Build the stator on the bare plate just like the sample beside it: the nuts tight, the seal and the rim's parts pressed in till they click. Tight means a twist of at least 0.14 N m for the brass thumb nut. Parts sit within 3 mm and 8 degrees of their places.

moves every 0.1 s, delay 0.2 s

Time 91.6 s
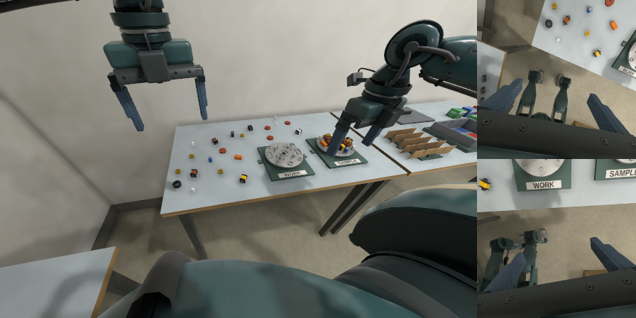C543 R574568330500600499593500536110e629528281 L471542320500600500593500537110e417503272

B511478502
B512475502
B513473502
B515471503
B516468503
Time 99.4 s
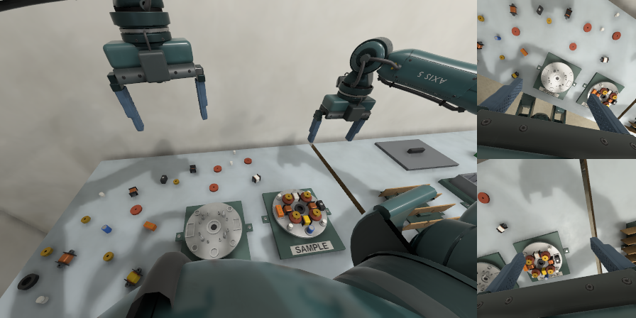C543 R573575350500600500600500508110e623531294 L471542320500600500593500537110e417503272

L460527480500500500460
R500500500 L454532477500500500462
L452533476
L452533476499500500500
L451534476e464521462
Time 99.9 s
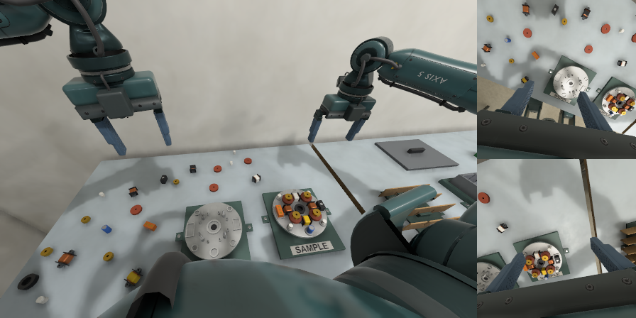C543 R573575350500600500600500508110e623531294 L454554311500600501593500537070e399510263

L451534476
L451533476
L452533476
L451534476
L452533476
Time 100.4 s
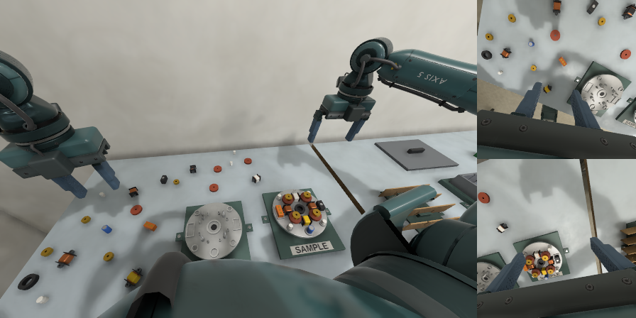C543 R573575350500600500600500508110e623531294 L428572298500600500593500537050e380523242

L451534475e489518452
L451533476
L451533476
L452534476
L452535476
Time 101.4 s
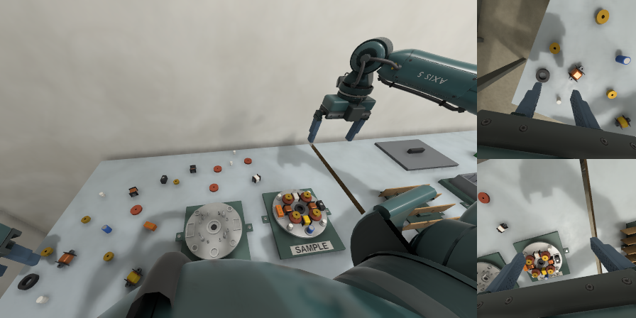C543 R573575350500600500600500508110e623531294 L379609272500600500593500537050e373541199

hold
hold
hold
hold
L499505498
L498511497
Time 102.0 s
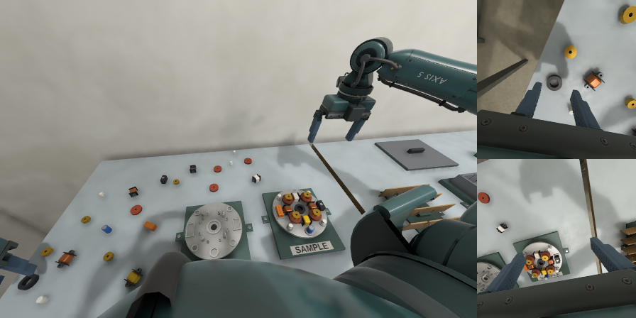C543 R573575350500600500600500508110e623531294 L374615270500600500593500537050e374542198

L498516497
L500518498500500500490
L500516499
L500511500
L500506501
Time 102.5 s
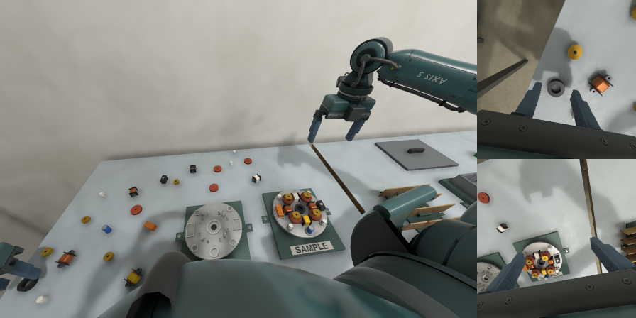C543 R573575350500600500600500508110e623531294 L374621269500600500593500537046e374543198

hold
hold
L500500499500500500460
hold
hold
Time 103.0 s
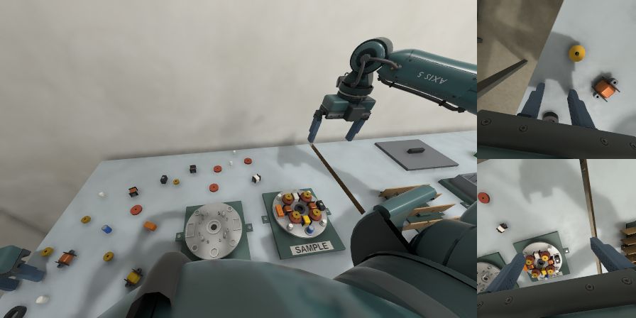C543 R573575350500600500600500508110e623531294 L374624269500600500593500537040e373544199

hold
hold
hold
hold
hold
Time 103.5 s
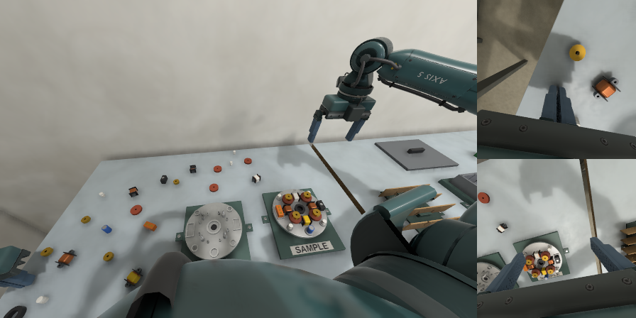C543 R573575350500600500600500508110e623531294 L374624269500600500593500537000e373544199

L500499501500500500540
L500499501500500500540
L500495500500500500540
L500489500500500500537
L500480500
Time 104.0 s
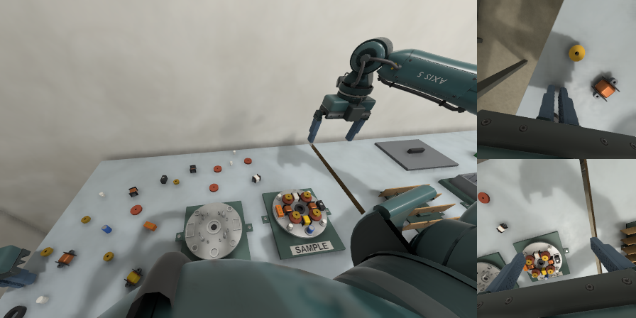C543 R573575350500600500600500508110e623531294 L374624269500600500593500537013e373544199

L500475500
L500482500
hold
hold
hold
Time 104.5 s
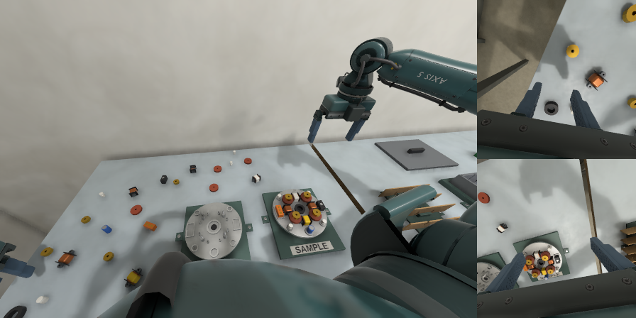C543 R573575350500600500600500508110e623531294 L374615269500600500593500537050e374543197

L500489500
L500476500
L500463501
L500458501
L500462500
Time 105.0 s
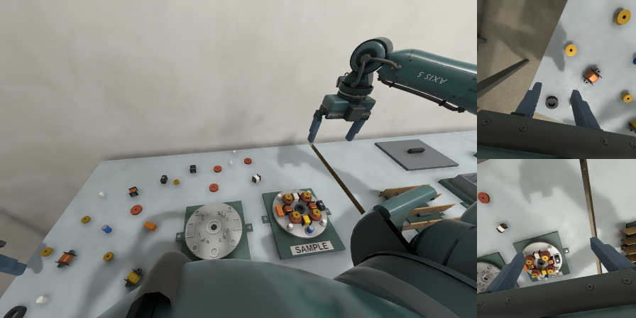C543 R573575350500600500600500508110e623531294 L374608269500600500593500537050e374542196

L500472500
L500485500
hold
hold
hold
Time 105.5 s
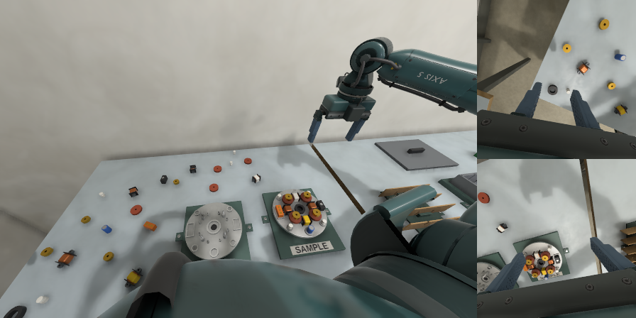C543 R573575350500600500600500508110e623531294 L374593269500600500593500537050e374541195

hold
L503508493500494500500
L506517485500486500500
L508523479500473500500
L509526477500461500500
L509529477500456500500
Re501500500 L509529479500457500500e507506482
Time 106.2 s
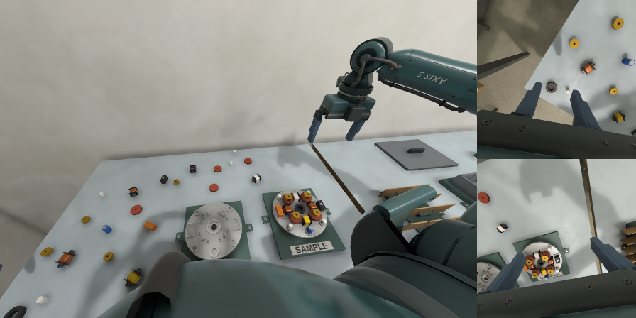C543 R573575350500600500600500508110e623531294 L376599264500600500583500556050e376542190

L507527483500468500500
L505522489500481500500
L503514494500492500500
L500505498500497500500
L500500500
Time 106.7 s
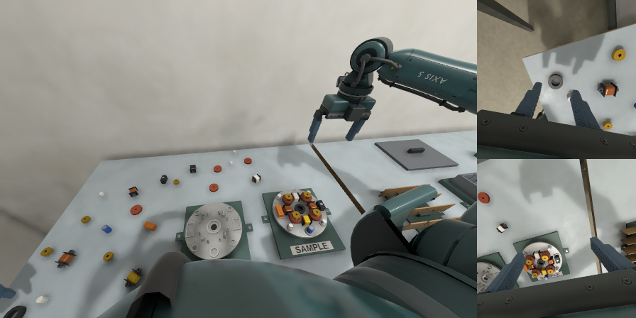C543 R573575350500600500600500508110e623531294 L380614255500600500534500594050e379544182

hold
L500500501
L500505501
L501511501
L501516500
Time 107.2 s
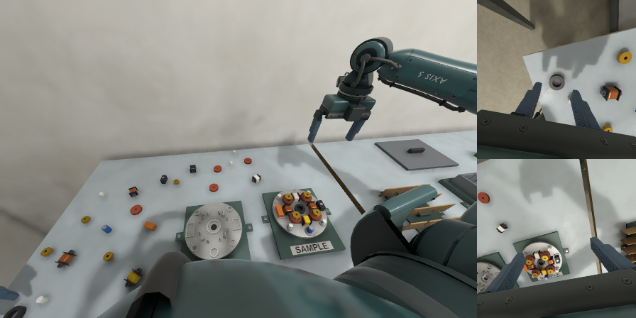C543 R573575350500600500600500508110e623531294 L380615254500600500531500595050e379544182

L501518500500500500490
L500516500
L500511500
L500506500
hold
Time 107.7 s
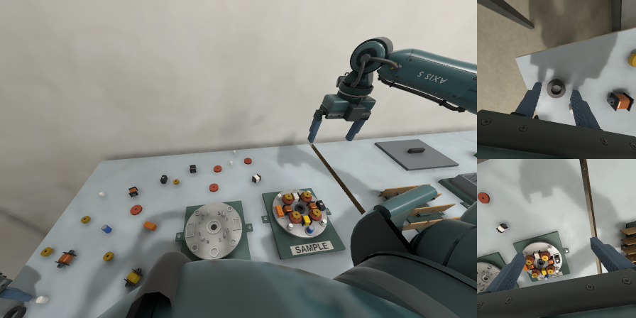C543 R573575350500600500600500508110e623531294 L381623254500600500531500595050e378543184

hold
L500500500500500500460
hold
hold
hold
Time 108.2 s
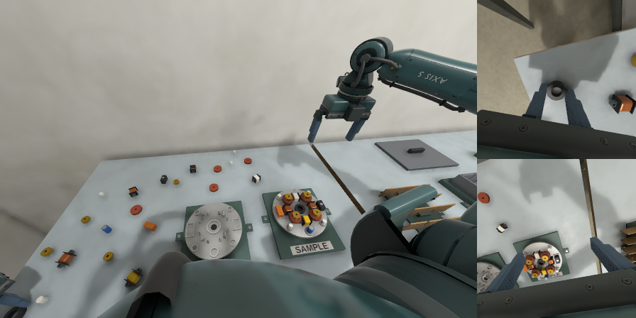C543 R573575350500600500600500508110e623531294 L381624254500600500531500595031e378544185

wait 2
L500496500
L500490500
L500483500
L502477501500501500500
L512472505500503500500
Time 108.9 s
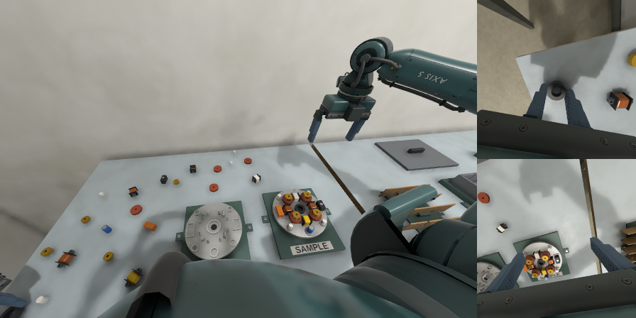C543 R573575350500600500600500508110e623531294 L381621254500600500531500595030e378543184

L524470511500505500500
L539476518500507500500
L551483522500509500500
L556490524500511500500
Re500501500 L558495524499512499500e489490556
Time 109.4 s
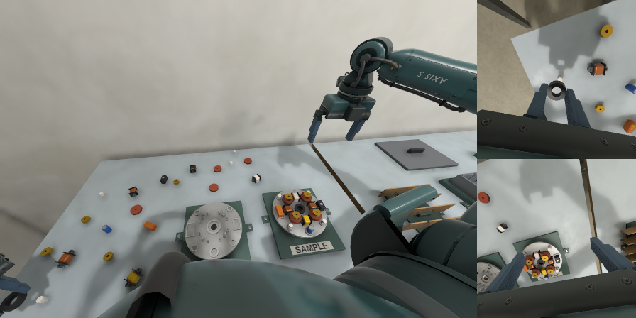C543 R573575350500600500600500508110e623531294 L393608260499600500539500592030e377543186

L558497525500514499500
L556496525500514500500
L557496524500514499500
L558496525500515499500e513492572
L558496525500515499500e523491573
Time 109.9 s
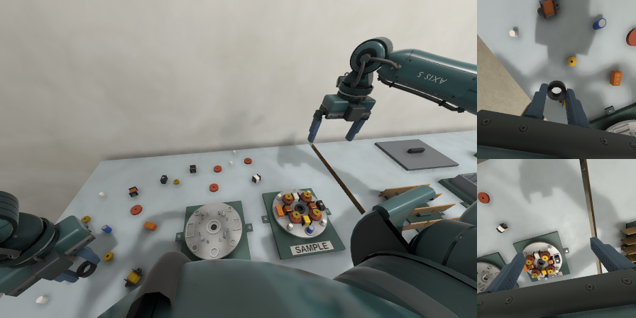C543 R573575350500600500600500508110e623531294 L424605274499600499560501580030e372538217

L557496525500515499500
L557496525501515499500
L558497524501514499500
L558497525501513500500
L556497525500512500500e547499547
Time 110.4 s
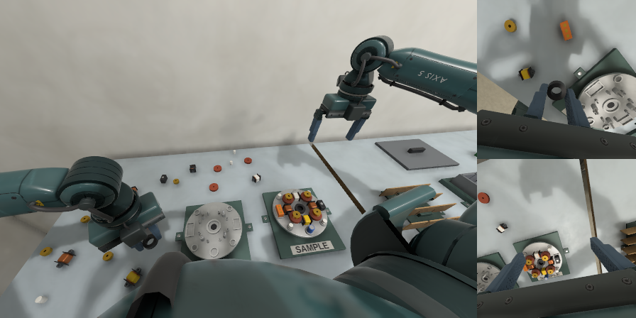C543 R573574350500600500600500508110e623531294 L454602287500600500580500560030e385534255

L553500523500511499500e548498539
L548504520501510499500e545503531
L535508515501507500500e534507521
L521510510500505500500e521507512
L509507505
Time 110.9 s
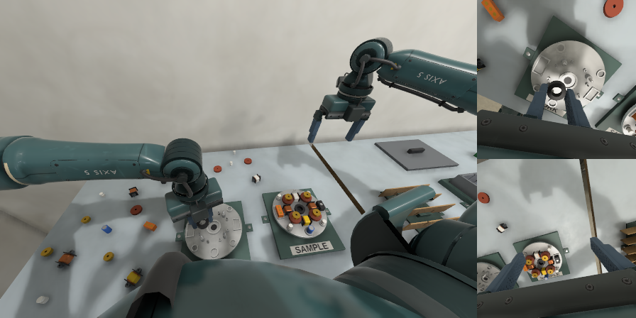C543 R573575350500600500600500508110e623531294 L482603299499600500590501543030e410535279

hold
hold
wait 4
L499500500
hold
hold
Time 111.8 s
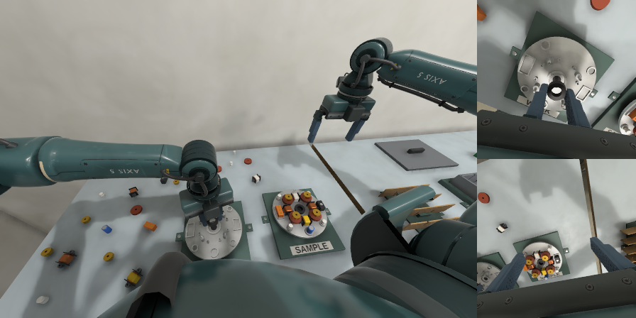C543 R573575350500600500600500508110e623531294 L486606301499600500592501540030e415537283

hold
L500510501501500499500
L500519501
L500519501
L501512501
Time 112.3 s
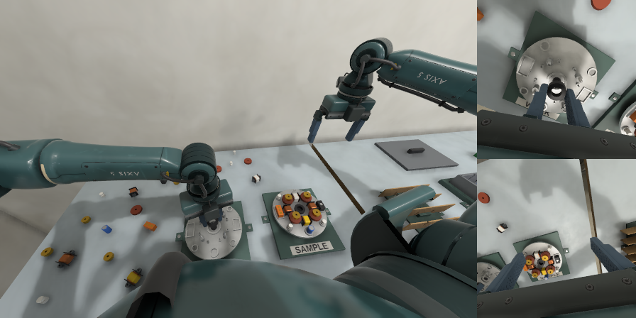C543 R573575350500600500600500508110e623531294 L486609302500600500592500540030e415538283

L500506500
hold
hold
hold
L500501500
L500502500
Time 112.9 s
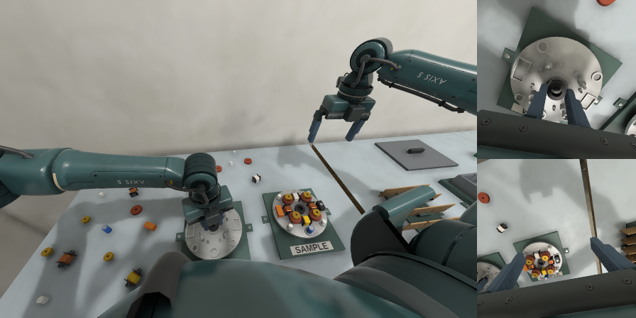C543 R573575350500600500600500508110e623531294 L486613302500600501592500540030e415542283

L500505500
L500506500
L500505500
hold
hold
